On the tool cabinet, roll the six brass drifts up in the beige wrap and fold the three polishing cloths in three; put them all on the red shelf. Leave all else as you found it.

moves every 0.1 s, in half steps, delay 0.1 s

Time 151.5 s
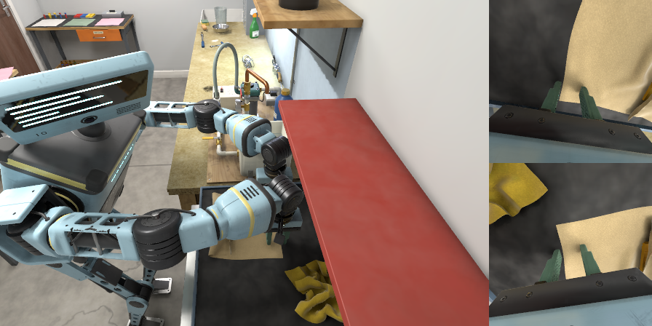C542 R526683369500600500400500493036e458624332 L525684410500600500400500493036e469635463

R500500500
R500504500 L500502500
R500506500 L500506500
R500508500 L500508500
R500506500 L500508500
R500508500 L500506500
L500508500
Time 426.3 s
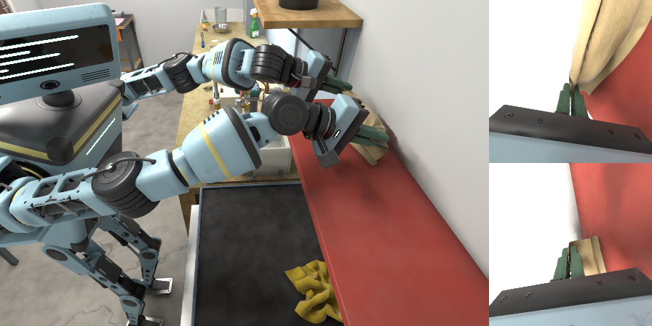C542 R569581362595531507469595497004e448593340 L566581413595531506469595498005e455590452

hold
L498500501
R496502499501500502500 L496502501499500502500
R492504498501500504500 L494502500500500506500
R488504499500500506500 L488504499500500508500
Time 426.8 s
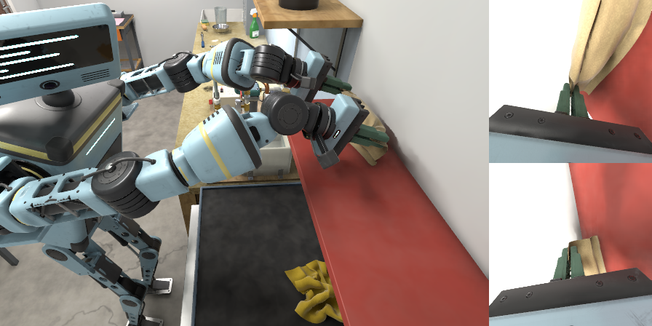C542 R569582362594533507467595498004e448593339 L566582413594532506468595498005e455590452

R486506498500500508500 L484506500500498508500
R486508498499500510500 L485508502499498510500
R484508498499500510500 L485508500499500510500
R484506498499500510500 L484508500499500510500
R484506498499500510500 L484506500499500510500
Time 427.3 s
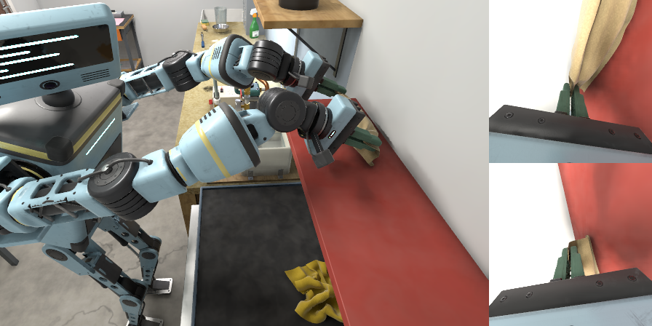C542 R565584362591541507459591497004e447592337 L562585413591541507459591497005e455588454

R484506500499500510500 L484506500499500512500
R484508500499500512500 L485506500499500512500
R486508498499500512500 L484508498499500510500
R486508498501500511500 L484508500499500510500
R484508500499500510500 L485506502499498512500
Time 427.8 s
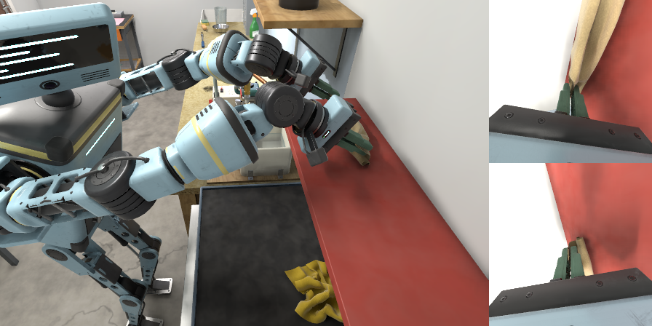C542 R562587362586551507449586497004e447591337 L558587412586551506449586497005e454588453

R484508500499500512500 L485506500499498512500
R486506498499500510500 L486506498497500510500
R490506499500500508500 L488506499498500508500
R492504500500500506500 L492504500500500506500
R494502500499500504500 L494504500501500504500
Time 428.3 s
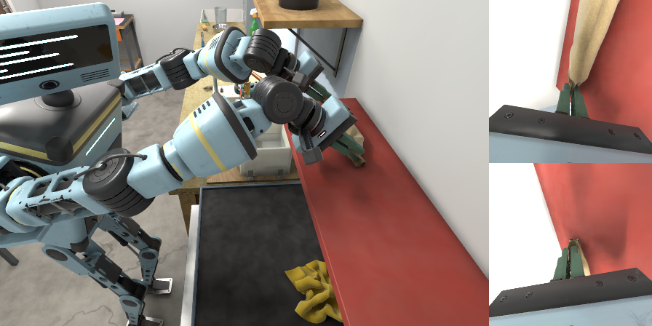C542 R558589362581558506442581496004e446590338 L555589412581559506441581496005e453587451

L496502499
R498500499 L498500499
hold
hold
hold
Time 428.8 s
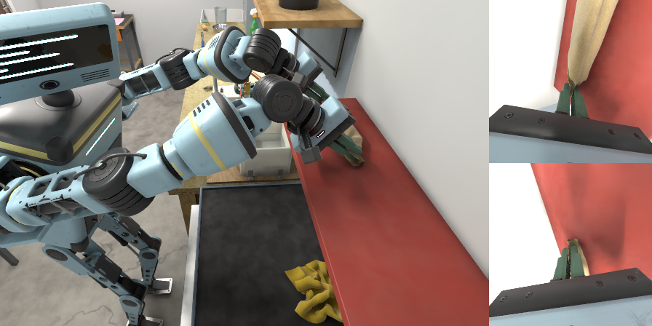C542 R558589362580559506441580496004e446590338 L554589412580560506440580496005e453587451

hold
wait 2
R498500499499500502500 L498500499499500502500
R498500499501500504500
R498500499500500506500 L498500499499500504500
R498502499498502506500 L498502501498500506500
